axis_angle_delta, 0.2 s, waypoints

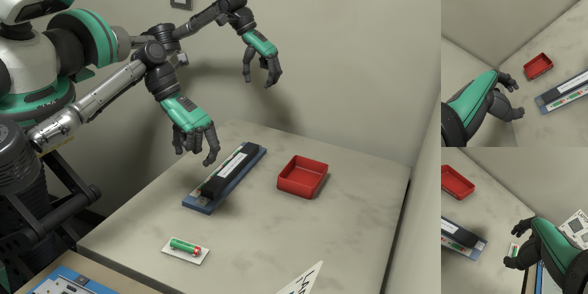R 521 34 177, -1 0 -100, 100 0 -1, 55, tips 15 11 124, 24 81 125, 6 83 125, -10 40 66, -21 39 60. L 502 417 223, -1 0 -100, -100 -2 1, 44, tips 15 -16 124, 24 -75 125, 6 -77 125, -10 -40 66, -22 -39 60. Base. Camera 927 -680 651, -38 79 -48, 88 46 6

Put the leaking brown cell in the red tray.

right position: 0.0 4.9 -2.0; rotation: 0.93 -0.37 0.00 0.4; gripper: 5.1; thumb: 0.0 0.1 0.0; index: 0.0 -0.1 0.0; middle: 0.0 -0.2 0.0; ring: 0.0 0.0 0.0; little: 0.0 -0.1 0.0
left position: -0.1 0.0 0.1; rotation: -0.04 0.12 0.99 0.5; gripper: 3.7; thumb: 0.0 -0.2 0.0; index: 0.0 0.3 0.0; middle: 0.0 0.5 0.0; ring: 0.0 0.0 0.0; little: 0.0 0.0 0.0
base: 0.0 0.0 0.0
